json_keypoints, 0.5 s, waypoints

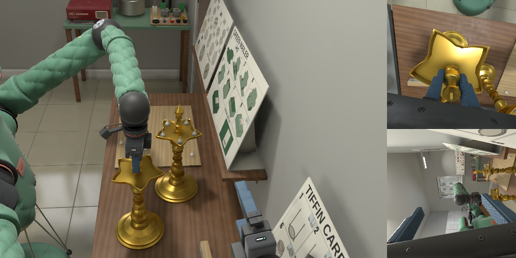R 624 -750 534, 15 99 7, 17 4 -99, 110. L 511 -323 305, 0 0 -100, 34 94 0, 28. Camera 338 -1176 1087, 31 74 -59, 94 -34 5
{"right": {"points": [606.4, -868.6, 525.8, 613.6, -752.8, 597.7, 635.3, -747.6, 469.6]}, "left": {"points": [511.0, -323.5, 424.7, 519.4, -300.5, 304.8, 503.1, -345.9, 304.6]}}

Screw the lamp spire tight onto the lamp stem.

{"right": {"points": [606.8, -868.4, 525.7, 613.9, -752.6, 597.6, 635.7, -747.4, 469.5]}, "left": {"points": [512.1, -323.6, 424.0, 521.8, -322.2, 304.0, 501.6, -325.4, 304.1]}}
